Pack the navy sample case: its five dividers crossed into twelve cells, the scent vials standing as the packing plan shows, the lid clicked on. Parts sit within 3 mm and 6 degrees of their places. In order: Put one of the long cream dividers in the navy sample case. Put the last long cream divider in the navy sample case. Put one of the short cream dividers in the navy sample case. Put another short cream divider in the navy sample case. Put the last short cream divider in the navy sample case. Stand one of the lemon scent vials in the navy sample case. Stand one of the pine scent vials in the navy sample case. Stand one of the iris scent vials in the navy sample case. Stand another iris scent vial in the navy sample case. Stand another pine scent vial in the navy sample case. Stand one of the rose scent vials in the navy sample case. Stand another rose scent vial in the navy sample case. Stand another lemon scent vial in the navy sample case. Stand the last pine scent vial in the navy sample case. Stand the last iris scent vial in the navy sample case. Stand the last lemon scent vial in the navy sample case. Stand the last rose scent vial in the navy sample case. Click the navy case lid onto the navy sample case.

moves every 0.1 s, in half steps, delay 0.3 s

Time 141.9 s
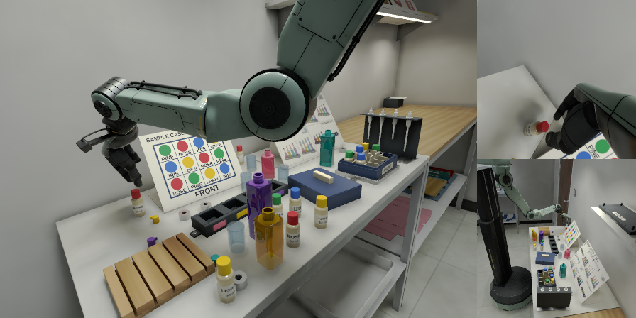C519 R421566411519596520426500568016t520531649i520581650m508552589r487548579e514512346

R506520505500500500500i500501500
hold
hold
R500500500
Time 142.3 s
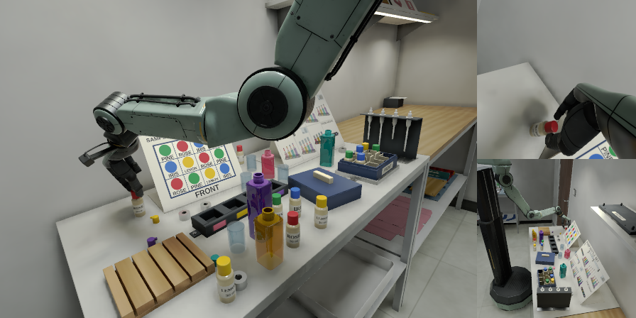C519 R421573411519596520426500567020t519529649i520583650m508552590r487548579e513512346

Rt500502500i500497500
Rt500505500i500494500
Rt500505500
Rt500505500i501494500
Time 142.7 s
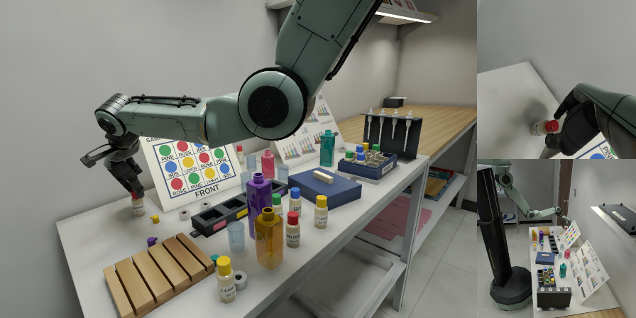C519 R420573411519596520426500567018t520530649i520581650m508552590r487548579e513512346

Rt500504500i501494500
Rt500504500i501494500
Rt500501499i500497499
Rt501506498i501493497m500500498r500500499
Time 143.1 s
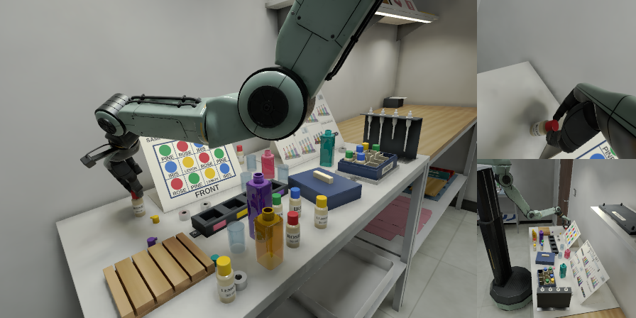C519 R420573411519596520426500567010t520535649i521575651m508552590r487548579e513512346

Rt501511497i502489496m500499496r500500496
Rt501514497i502488497
R500496500m500500496r500500496
R500478500m500500496r500500497
